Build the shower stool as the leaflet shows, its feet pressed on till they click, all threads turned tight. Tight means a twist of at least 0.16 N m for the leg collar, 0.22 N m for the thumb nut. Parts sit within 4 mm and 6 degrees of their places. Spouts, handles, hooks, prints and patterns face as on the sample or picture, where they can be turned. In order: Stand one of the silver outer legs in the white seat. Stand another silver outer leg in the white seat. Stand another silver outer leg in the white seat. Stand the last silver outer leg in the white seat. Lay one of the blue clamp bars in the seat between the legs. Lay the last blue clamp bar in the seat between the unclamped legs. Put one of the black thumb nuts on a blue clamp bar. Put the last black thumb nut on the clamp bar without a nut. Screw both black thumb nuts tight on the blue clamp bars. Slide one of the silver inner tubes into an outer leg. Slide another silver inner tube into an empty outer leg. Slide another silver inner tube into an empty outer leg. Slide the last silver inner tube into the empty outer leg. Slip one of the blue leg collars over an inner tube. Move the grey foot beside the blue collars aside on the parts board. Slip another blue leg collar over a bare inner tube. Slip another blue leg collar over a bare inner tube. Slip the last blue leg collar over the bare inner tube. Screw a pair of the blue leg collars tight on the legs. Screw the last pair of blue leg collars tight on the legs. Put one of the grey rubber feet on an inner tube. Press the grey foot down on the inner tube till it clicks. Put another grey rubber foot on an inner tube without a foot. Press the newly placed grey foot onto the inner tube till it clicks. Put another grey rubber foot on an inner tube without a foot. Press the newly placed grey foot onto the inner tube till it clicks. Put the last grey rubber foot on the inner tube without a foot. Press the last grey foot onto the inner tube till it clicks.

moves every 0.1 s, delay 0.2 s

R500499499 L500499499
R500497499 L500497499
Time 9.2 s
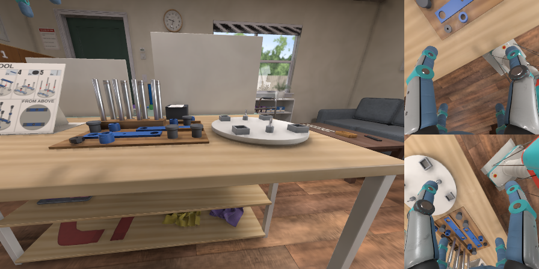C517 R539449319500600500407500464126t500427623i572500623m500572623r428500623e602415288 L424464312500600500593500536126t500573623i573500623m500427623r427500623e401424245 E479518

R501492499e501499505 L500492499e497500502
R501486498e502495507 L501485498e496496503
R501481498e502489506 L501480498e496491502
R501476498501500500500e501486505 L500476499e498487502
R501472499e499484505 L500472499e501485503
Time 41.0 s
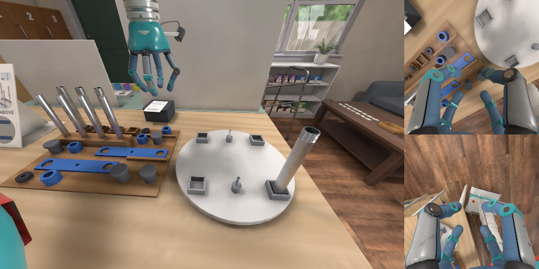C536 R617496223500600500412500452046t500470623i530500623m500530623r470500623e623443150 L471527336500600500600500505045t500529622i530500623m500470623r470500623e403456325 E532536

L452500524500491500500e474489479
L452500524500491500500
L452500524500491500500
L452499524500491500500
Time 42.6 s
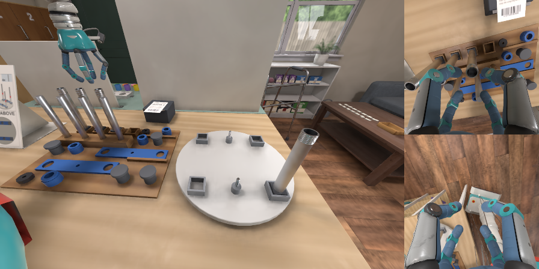C536 R617497223500600500412500452046t500470623i530500623m500530623r470500623e623443150 L410529367500600500590500545045t500529622i530500623m500470623r470500623e380451306 E532536

L501514500
L501521500
L501525501
L500525500
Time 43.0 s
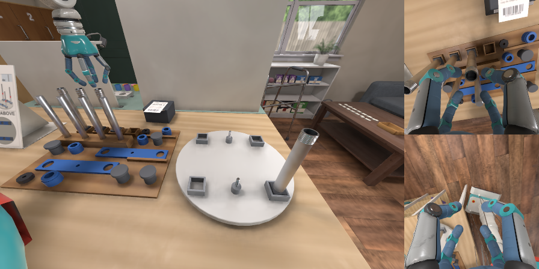C536 R617497223500600500412500452046t500470623i530500623m500530623r470500623e623443150 L410533367500600500589500545045t500529622i530500623m500470623r470500623e380452307 E532536

L500523500
L500519500
L500515500
L499508500
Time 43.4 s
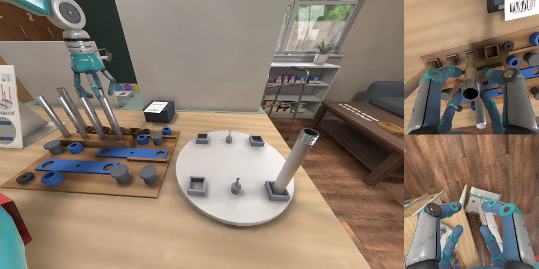C536 R617497223500600500412500452046t500470623i530500623m500530623r470500623e623443150 L410544368500600500589500545045t500529622i530500623m500470623r470500623e382456309 E532536

hold
hold
hold
Lt500496500i496500500m500504500r504500500
hold
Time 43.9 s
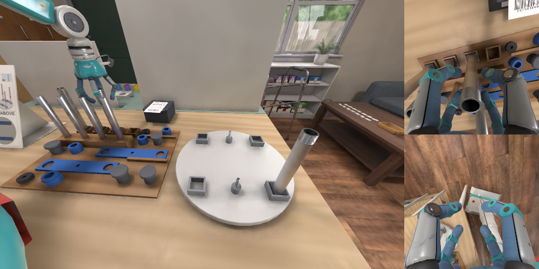C536 R617497223500600500412500452046t500470623i530500623m500530623r470500623e623443150 L410547368500600500589500545045t500529622i530500623m500470623r470500623e383458311 E532536

Li496500500m500504500r504500500
Lt500497500i496500500m500504500r504500500
Lt500497500i496500500m500504500r504500500
Lt500497500i496500500m500504500r504500500
Lt500497500i496500500m500504500r504500500
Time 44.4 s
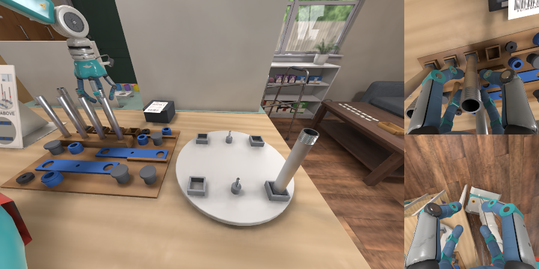C536 R617497223500600500412500452046t500470623i530500623m500530623r470500623e623443150 L410547368500600500589500545037t500525622i525500623m500475623r475500623e382458311 E532536

Lt500497500i496500500m500504500r504500500
Lt500497500i496500500m500504500r504500500
Lt500497500i495500500m500504500r504500500
Lt500497501i495500500m500505500r504500500
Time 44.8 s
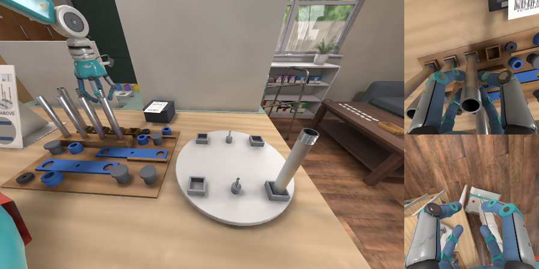C536 R617497223500600500412500452046t500470623i530500623m500530623r470500623e623443150 L410547368500600500589500545029t500521622i521500623m500479623r479500623e382458311 E532536

Lt500497501i495500500m500505500r505500500
Lt500496501i501500500m500499500r499500500
Lt500495497i491500496m500508496r508500496
Lt500487492i478500487m500522487r521500488
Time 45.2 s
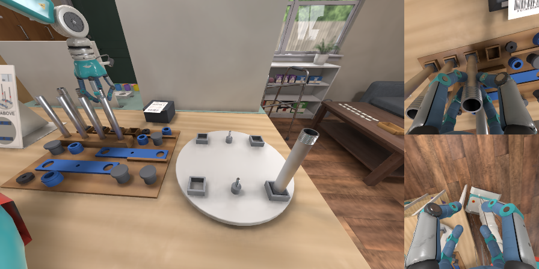C536 R617497223500600500412500452046t500470623i530500623m500530623r470500623e623443150 L410547368500600500589500545022t500518624i518500624m500482624r482500624e382458311 E532536

Lt500479486i468500477m500532477r532500478
L500493499t500478486i467500476m500533476r532500477
L500484499i468500477m500532477
L506473499
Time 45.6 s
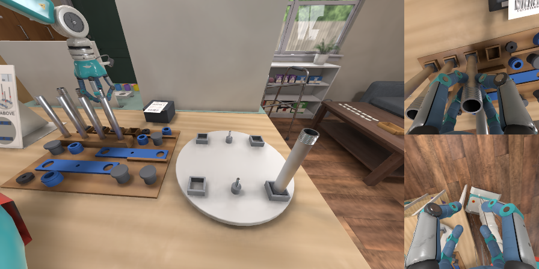C536 R617497223500600500412500452046t500470623i530500623m500530623r470500623e623443150 L410547368500600500589500545019t500516622i516500622m500484622r484500622e383458311 E532536

L516464497m500531478
L530468494
L542482493500501500500e510496509
L550493492
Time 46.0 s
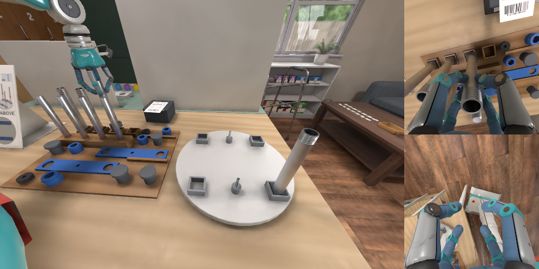C536 R617497223500600500412500452046t500470623i530500623m500530623r470500623e623443150 L414538367500600500589500545018t500516622i515500622m500484622r484500622e382455309 E532536

L552494492
L552493491
L552492491
L552492491
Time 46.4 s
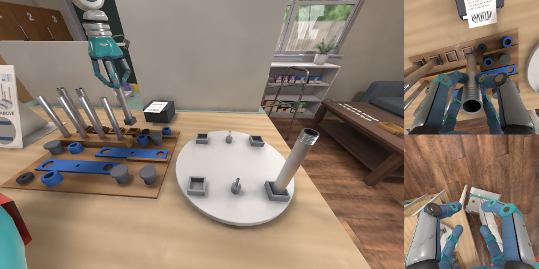C536 R617497223500600500412500452046t500470623i530500623m500530623r470500623e623443150 L433533364500600500590500545018t500516622i515500622m500484622r484500622e387455314 E532536

L552492491
L552492491
L552492491e533503518
L552492492e537500517
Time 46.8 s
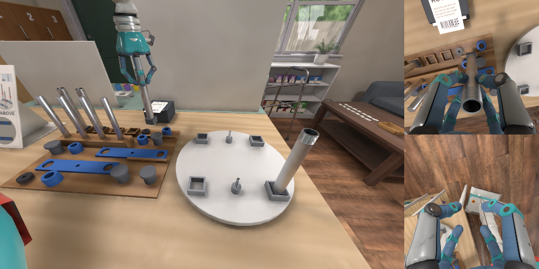C536 R617497223500600500412500452046t500470623i530500623m500530623r470500623e623443150 L456530360500600499590500544018t500516622i515500622m500484622r484500622e397457322 E532536

L551492491501500500500
L551492491
L551492491
L552492491500500499500
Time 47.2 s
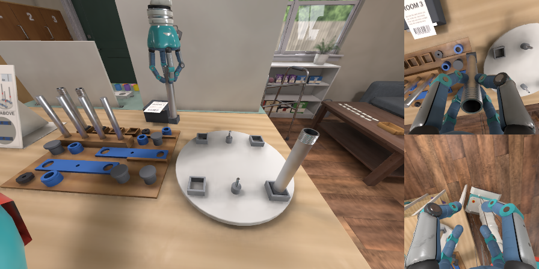C536 R617497223500600500412500452046t500470623i530500623m500530623r470500623e623443150 L478527357500600500590500544018t500516622i515500622m500484622r484500622e413458330 E532536

L552492491
L552493491
L551493491500501500500
L551498490
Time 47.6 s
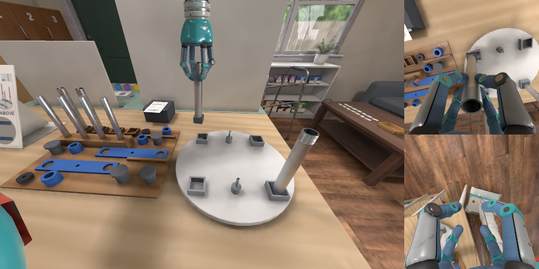C536 R617497223500600500412500452046t500470623i530500623m500530623r470500623e623443150 L501524354500600500590500544018t500516622i515500622m500484622r484500622e432460334 E532536

L550505490
L547514491
L542521493
L533522494
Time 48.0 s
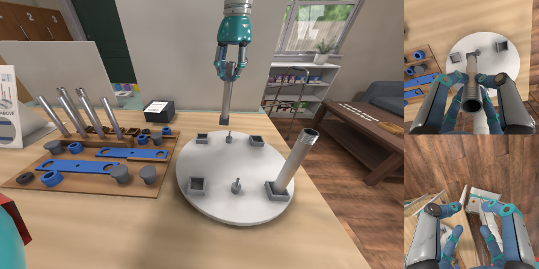C536 R617497223500600500412500452046t500470623i530500623m500530623r470500623e623443150 L526525350500600500590500544018t500516622i515500622m500484622r484500622e458463332 E532536

L522518495
L511511497
L503504499
L500500500
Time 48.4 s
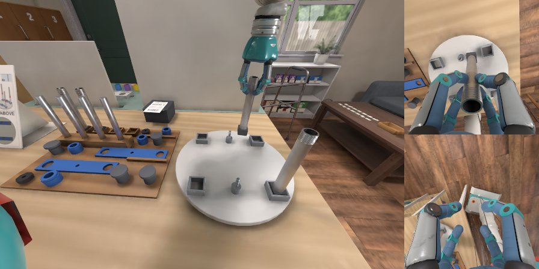C536 R617497223500600500412500452046t500470623i530500623m500530623r470500623e623443150 L538533348500600500590500543018t500516622i515500622m500484622r484500622e469468329 E532536

hold
Li469499478r531499478
L504498499500499500500
L513498498499496500500
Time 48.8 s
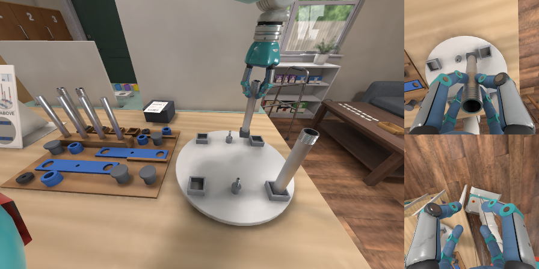C536 R617497223500600500412500452046t500470623i530500623m500530623r470500623e623443150 L539535348500600500590500543018t500516622i515500622m500484622r484500622e470469328 E532536

L522498497499493500500
L526499496500492500500
L523502497500493500500i469499478r531499478
L514505498t500479486i469499478r531499478
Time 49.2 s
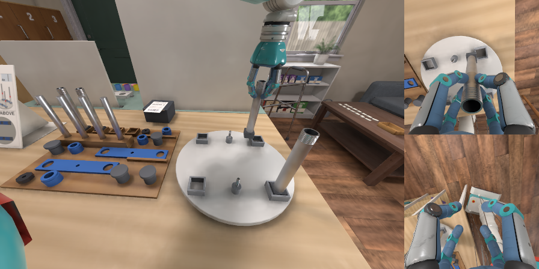C536 R617497223500600500412500452046t500470623i530500623m500530623r470500623e623443150 L544535348500600500588500548018t500516622i515500622m500484622r484500622e476470325 E532536

L505505499i469499478r531499478
Li469499478r531499477
L500500499i469499478r531499478
L500499499i469499478r531499478
